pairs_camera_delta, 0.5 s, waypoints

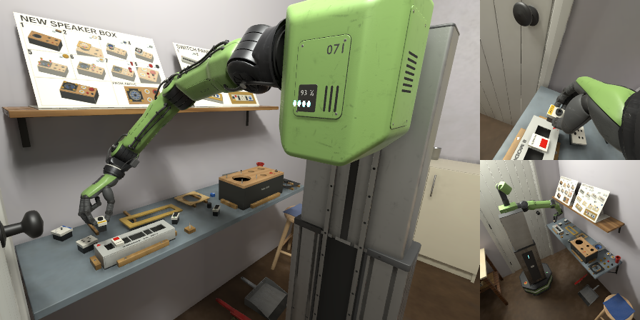R -426 182 751, 13 99 4, -73 12 -67, 18, tips 16 31 124, 25 64 125, 6 64 125, -10 43 56. Base. Camera 1271, 3 -97 -25

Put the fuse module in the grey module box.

position x=+17 y=-3 z=-3 rotation rx=-0.4 ry=-1.8 rz=-4.0 grip=-15 thumb thumb_x=+4 thumb_y=+31 thumb_z=-13 index index_x=-2 index_y=-14 index_z=-5 middle middle_x=-1 middle_y=-14 middle_z=-6 ring ring_x=-1 ring_y=+0 ring_z=+0 | base forward=+0 left=+0 turn_left=+0.0
